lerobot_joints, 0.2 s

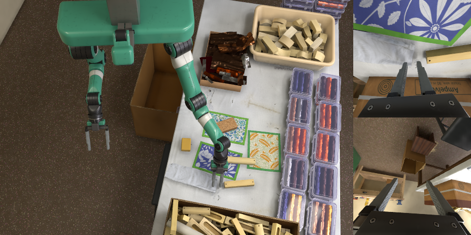R joints 0 -35 132 1 -52 -1, 262 -200 158, 71 0 -71, 0 100 0, 80. L joints 31 23 52 25 -53 -47, 438 373 34, 51 -7 -85, 9 100 -3, 25. Torso joints 355. Base. Camera 1039 134 1845, -48 3 -88, 5 100 0
{"right_j1.pos": 0.5, "right_j2.pos": -35.4, "right_j3.pos": 132.4, "right_j4.pos": 0.7, "right_j5.pos": -52.0, "right_j6.pos": -0.9, "right_grip.pos": 99, "left_j1.pos": 31.5, "left_j2.pos": 22.7, "left_j3.pos": 52.5, "left_j4.pos": 24.6, "left_j5.pos": -52.8, "left_j6.pos": -47.1, "left_grip.pos": 31, "t1.pos": 354.7, "forward.pos": 0.0, "left.pos": 0.0, "turn_left.pos": 0.0}

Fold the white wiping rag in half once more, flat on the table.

{"right_j1.pos": 0.8, "right_j2.pos": -35.4, "right_j3.pos": 132.4, "right_j4.pos": 1.0, "right_j5.pos": -52.0, "right_j6.pos": -1.3, "right_grip.pos": 99, "left_j1.pos": 31.4, "left_j2.pos": 28.9, "left_j3.pos": 38.1, "left_j4.pos": 26.2, "left_j5.pos": -48.7, "left_j6.pos": -49.4, "left_grip.pos": 31, "t1.pos": 354.6, "forward.pos": 0.0, "left.pos": -0.1, "turn_left.pos": 0.0}
